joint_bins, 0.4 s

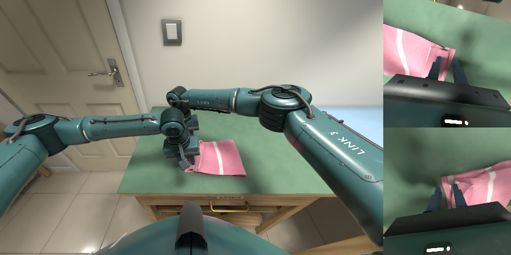R joints 91 -2 -105 59 -82 88 60, 506 12 166, -9 -16 -98, 1 -99 16, 28. L joints 78 26 -88 109 75 -80 83, 404 14 168, 9 -17 -98, 2 99 -17, 29. Torso joints 328. Base. Head 0 41. Camera 113 0 594, 75 0 -66, 0 -100 0

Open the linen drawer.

124 129 139 127 133 113 127 65 136 128 122 129 131 106 131 67 128 128 128 128 128 128
